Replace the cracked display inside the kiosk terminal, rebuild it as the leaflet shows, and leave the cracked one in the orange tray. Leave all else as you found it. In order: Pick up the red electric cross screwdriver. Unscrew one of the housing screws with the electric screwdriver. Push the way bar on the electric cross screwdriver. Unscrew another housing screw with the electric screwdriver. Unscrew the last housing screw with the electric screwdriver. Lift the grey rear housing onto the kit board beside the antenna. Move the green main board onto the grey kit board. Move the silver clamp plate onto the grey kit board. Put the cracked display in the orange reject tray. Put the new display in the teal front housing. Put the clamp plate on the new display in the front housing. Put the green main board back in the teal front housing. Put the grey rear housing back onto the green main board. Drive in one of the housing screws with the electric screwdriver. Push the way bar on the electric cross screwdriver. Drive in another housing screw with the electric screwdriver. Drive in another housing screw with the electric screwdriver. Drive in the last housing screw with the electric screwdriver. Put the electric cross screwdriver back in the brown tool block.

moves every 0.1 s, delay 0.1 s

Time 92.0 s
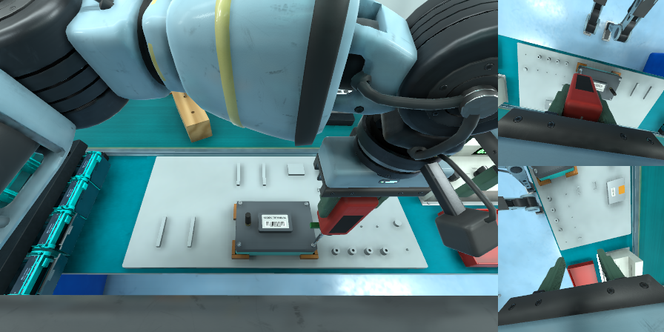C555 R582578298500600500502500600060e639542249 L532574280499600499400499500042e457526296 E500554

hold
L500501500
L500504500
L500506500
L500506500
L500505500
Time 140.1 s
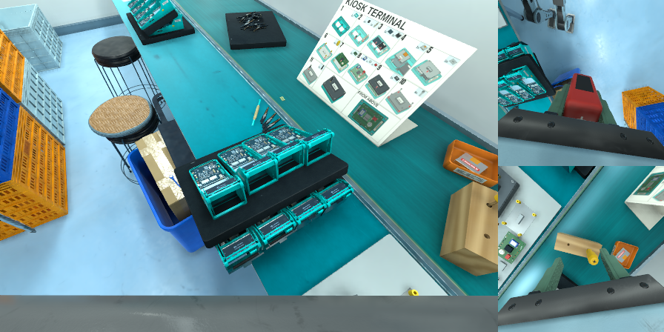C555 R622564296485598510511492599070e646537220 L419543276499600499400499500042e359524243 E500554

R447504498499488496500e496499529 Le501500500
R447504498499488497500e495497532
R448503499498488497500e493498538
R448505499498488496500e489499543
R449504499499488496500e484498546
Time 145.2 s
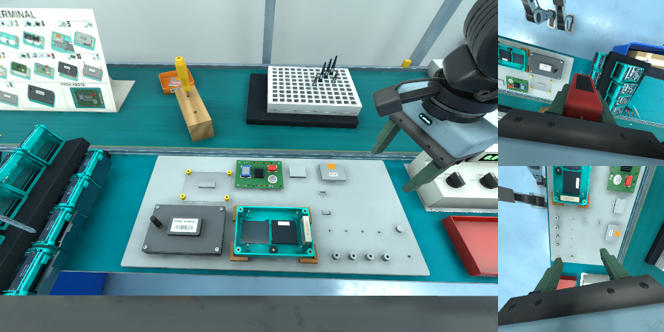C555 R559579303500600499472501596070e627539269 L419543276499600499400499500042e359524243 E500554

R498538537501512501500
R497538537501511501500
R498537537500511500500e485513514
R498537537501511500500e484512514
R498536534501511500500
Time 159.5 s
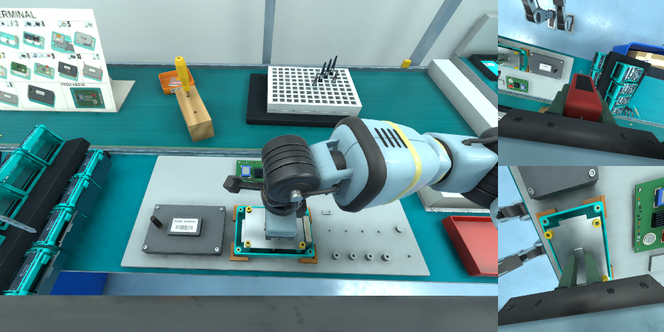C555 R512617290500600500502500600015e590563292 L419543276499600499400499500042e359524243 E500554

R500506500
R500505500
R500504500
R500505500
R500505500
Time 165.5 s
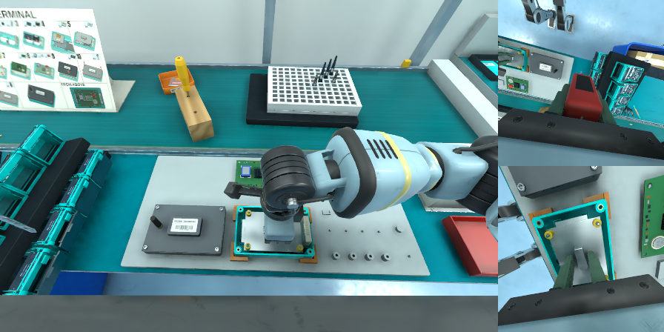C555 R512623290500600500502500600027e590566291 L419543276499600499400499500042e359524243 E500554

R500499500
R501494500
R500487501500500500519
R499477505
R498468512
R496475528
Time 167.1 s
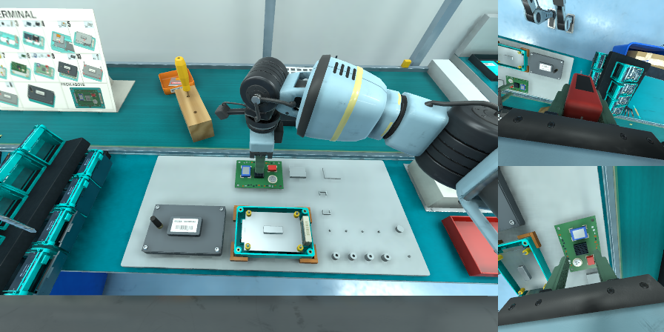C555 R505613331500600499502501600046e575557297 L419543276499600499400499500042e359524243 E500554

hold
hold
R500513501
R500524501
R500526500
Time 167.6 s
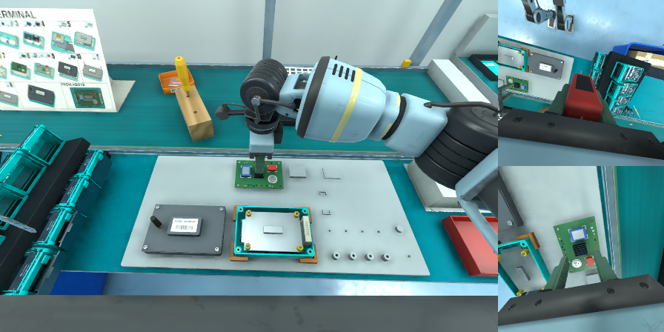C555 R505613331500600499502501600046e575558297 L419543276499600499400499500042e359524243 E500554

R500521500
R500512500
hold
hold
R500500500500500501476
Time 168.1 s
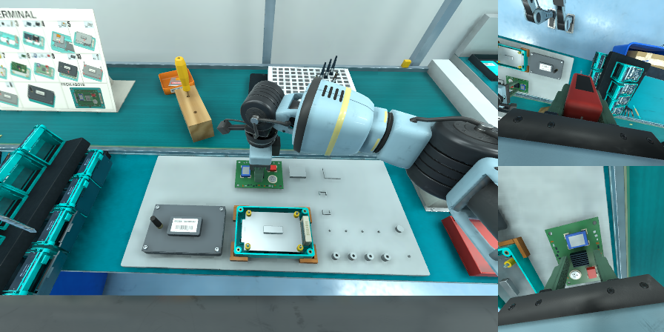C555 R505624331500600499502501600046e574562296 L419543276499600499400499500042e359524243 E500554

hold
R500500500500500500500
hold
hold
hold
R500491500500500500490
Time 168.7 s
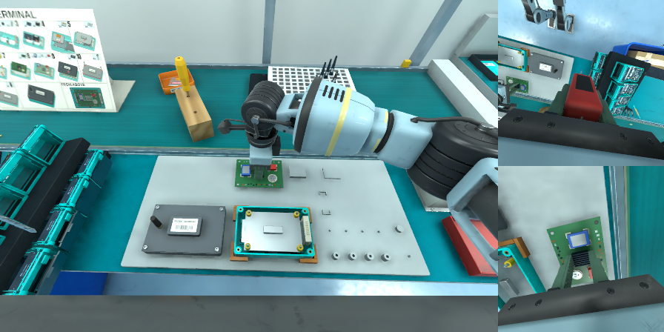C555 R505624331500600499502501600029e574563296 L419543276499600499400499500042e359524243 E500554

R500482500
R500477500
R501478498
R502480488
R504484476
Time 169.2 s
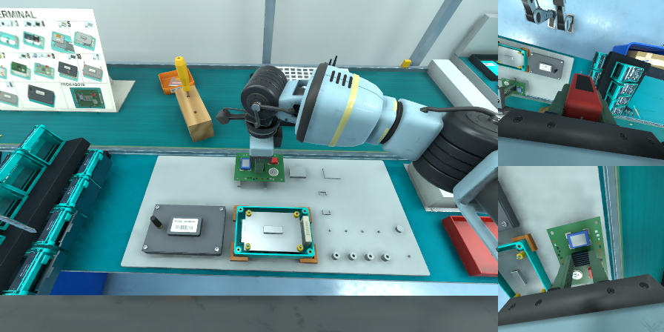C555 R506615331500600499502501600029e575558297 L419543276499600499400499500042e359524243 E500554

R506491464
R508497455
R509500451
R509501451
R508501452e513502495
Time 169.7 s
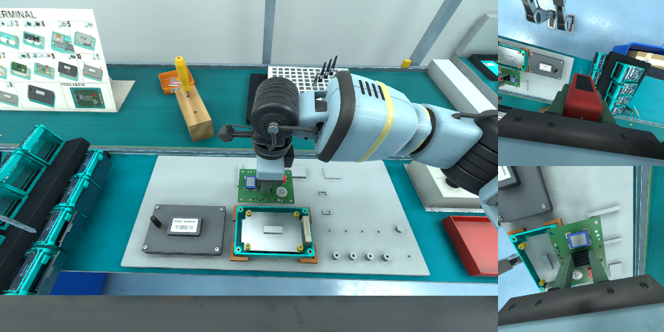C555 R509611311499600500502500600029e585559295 L419543276499600499400499500042e359524243 E500554

R507502455
R505508467
R503514480
R501510492
hold
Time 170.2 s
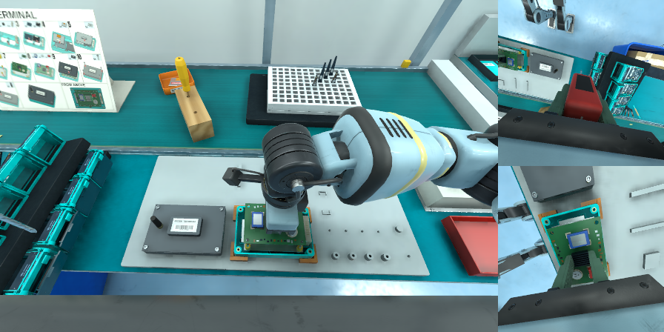C555 R512614291499600499502501600029e590562292 L419543276499600499400499500042e359524243 E500554

R500500500
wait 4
R500501500
R500502500501499499500
R500503499
R500503500
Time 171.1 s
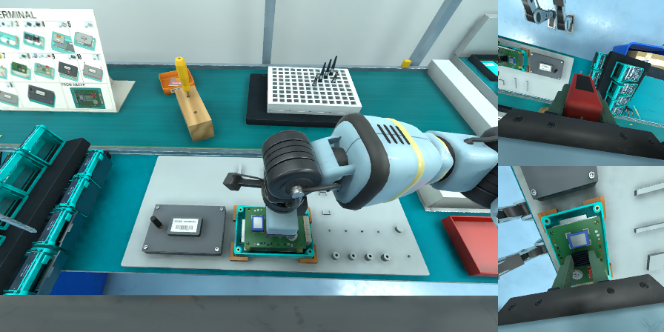C555 R512616290499600499502501600029e590563292 L419543276499600499400499500042e359524243 E500554

R500504500
R500505500
R500506500
R500505500
R500504500
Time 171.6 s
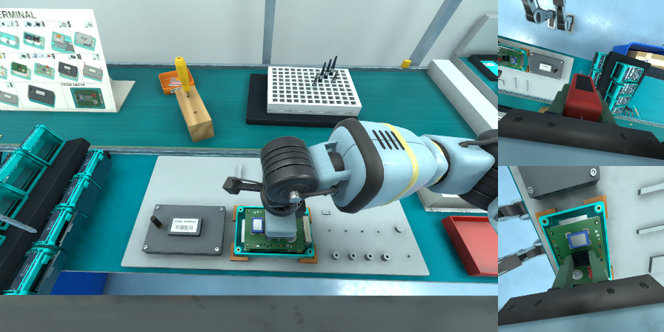C555 R512618290500600500501500600029e590564292 L419543276499600499400499500042e359524243 E500554

hold
hold
R500500500
hold
hold
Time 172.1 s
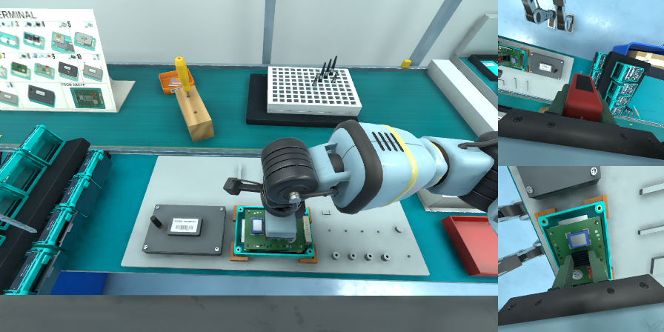C555 R512619290500600499501501600029e590565291 L419543276499600499400499500042e359524243 E500554

R500500500500500500500
hold
hold
R501500500500500500515
R501500500500500500512
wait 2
R500497500
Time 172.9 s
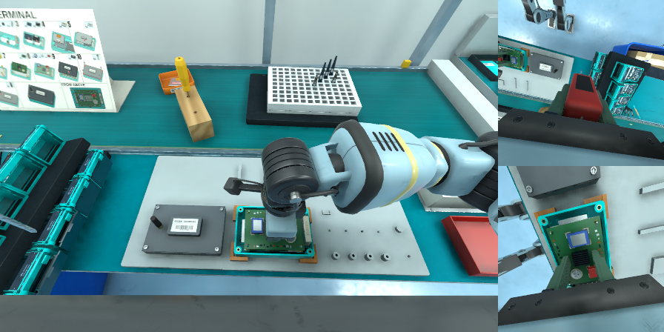C555 R512619290500600499501501600041e590565291 L419543276499600499400499500042e359524243 E500554

R500491500
R498481500
R496470499
R486468500500500500519
R469477501
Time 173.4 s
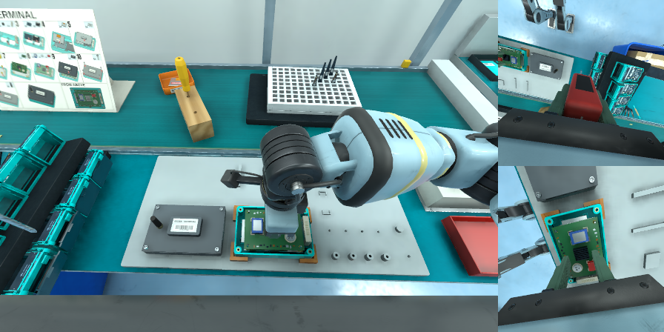C555 R511611290500600499501501600041e589561293 L419543276499600499400499500042e359524243 E500554

R455488502
R450496502
R449499502
R449500502
R449500502
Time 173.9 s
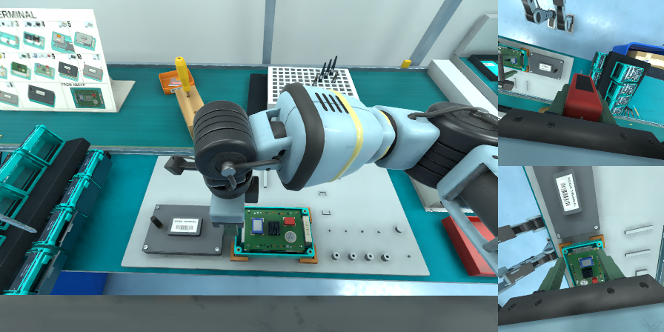C555 R492604291500600499502501600060e565557298 L419543276499600499400499500042e359524243 E500554

R450500502500501501500
R457503502
R470508501
R483510501
R494506501
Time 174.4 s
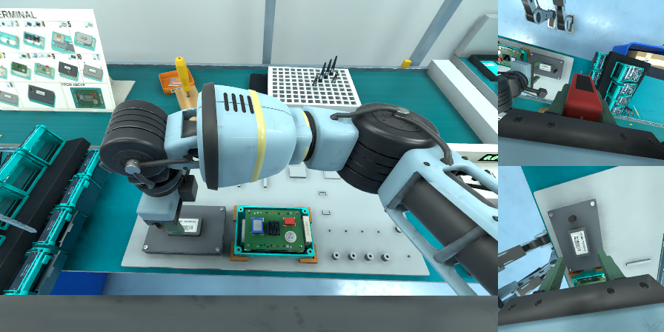C555 R466605292500600499502501600060e542557296 L419543276499600499400499500042e359524243 E500554

hold
R500500500
hold
hold
hold
R500510500
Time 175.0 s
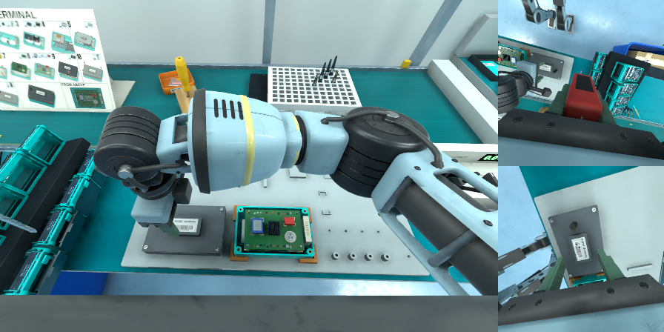C555 R463607292499600499502501600060e541557295 L419543276499600499400499500042e359524243 E500554

R500519501
R500522501
R500520500
R500518500
R500515500
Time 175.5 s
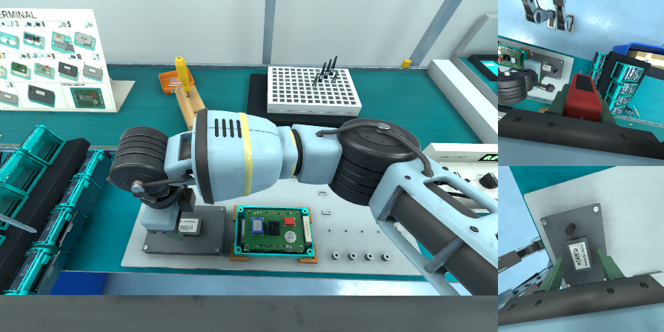C555 R463616292500600499502501600060e541561294 L419543276499600499400499500042e359524243 E500554

R500508500
hold
hold
R500500500500500500472
hold
hold
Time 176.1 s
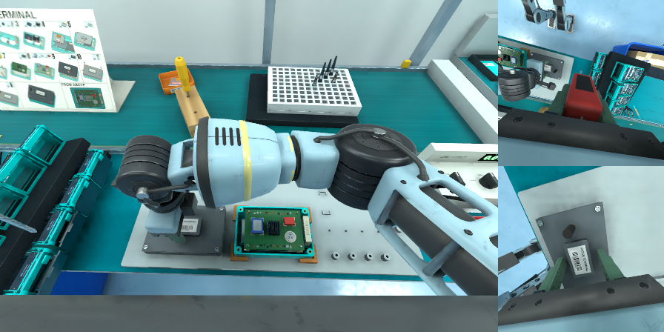C555 R463620292499600499502501600053e541563294 L419543276499600499400499500042e359524243 E500554

hold
hold
hold
R500489500
R500477500
R500470500
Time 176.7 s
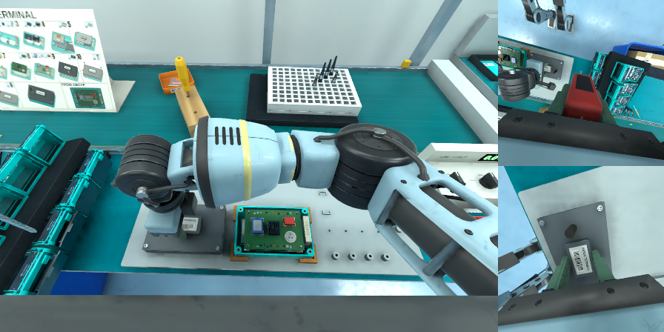C555 R463618292500600499502501600041e541563294 L419543276499600499400499500042e359524243 E500554

R502469499
R511475499
R522483499
R535491499
R544497498
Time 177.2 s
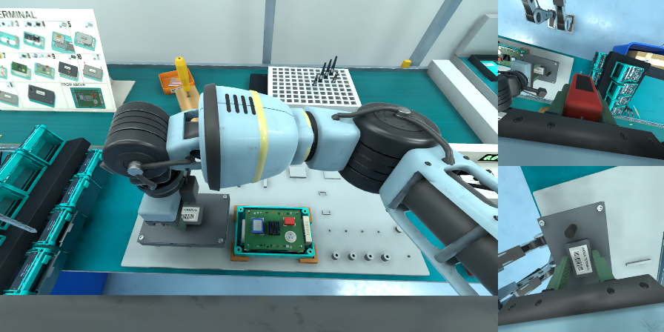C555 R468605292499600500502500600041e545556297 L419543276499600499400499500042e359524243 E500554

R548500498500500499500
R549500498
R549500498
R548500498
R546500498
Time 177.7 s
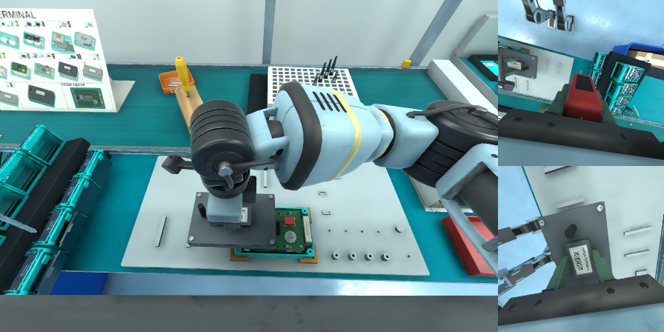C555 R493604291500600500502500600041e570557298 L419543276499600499400499500042e359524243 E500554

R542502499
R530509499
R516515499
R506511500
hold
